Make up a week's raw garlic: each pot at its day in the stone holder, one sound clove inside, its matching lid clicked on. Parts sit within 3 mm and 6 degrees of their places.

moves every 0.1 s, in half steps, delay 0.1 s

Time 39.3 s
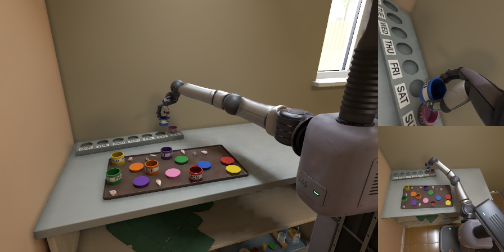C521 R469591513500600500427500568045t513509604i520567605m505567605r492536547e549557456

hold
B501500500
B510501500
B525503500
B540505500
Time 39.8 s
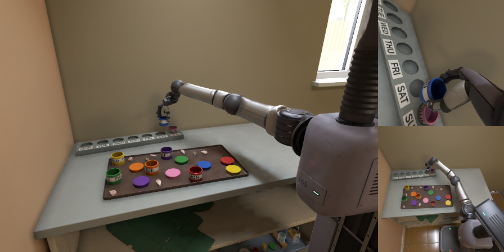C521 R469591513500600500427500568045t513509604i520567605m505567605r492536547e548557456

B549506500
B548506500
B537505500
B520503500
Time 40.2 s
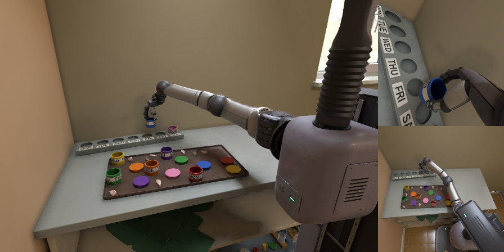C521 R450591507500600501427500568045t513509604i520567605m505567605r492536547e530557451

hold
hold
hold
hold
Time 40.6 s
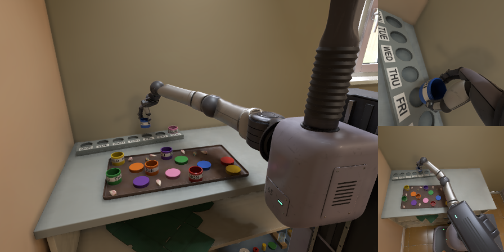C521 R446591506500600500427500568045t513509604i520567605m505567605r492536547e526557449

R495500494500500500500
hold
hold
R502504499
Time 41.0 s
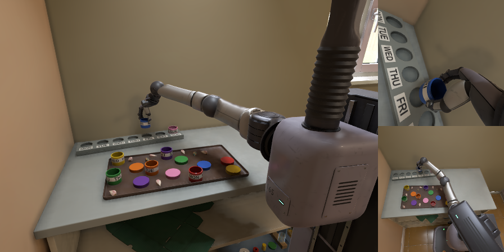C521 R446591505500600500427500568045t513509604i520567605m505567605r492536547e526557449

R502510499
R500514500500502500500
R500514500
hold
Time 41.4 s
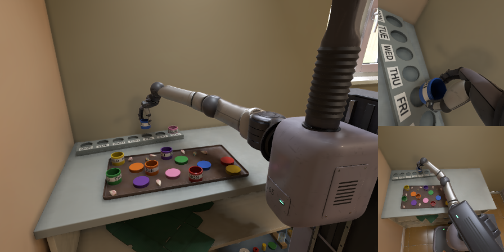C521 R446592505500600500427500568045t513509604i520567605m505567605r492536547e526558449

hold
hold
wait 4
R503516497
R506534498
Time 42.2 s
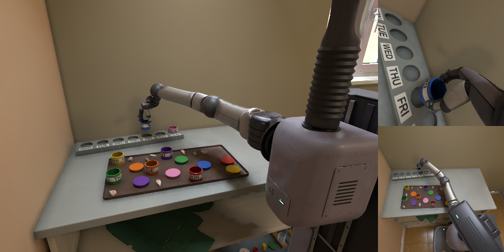C521 R445594506500600500427500569045t513509604i520567605m505567605r492536547e525558449

R506550498499500498500
R505554496
R502546496
R502536496
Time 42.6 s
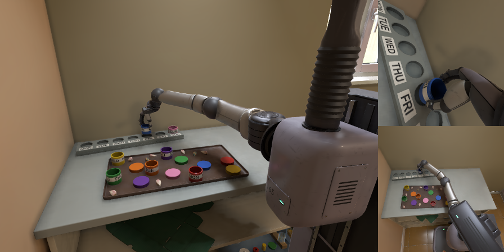C521 R446601506500600500427500569045t513509604i520567605m505567605r492536547e527559449

R502528499
R502524499
R499520496
hold
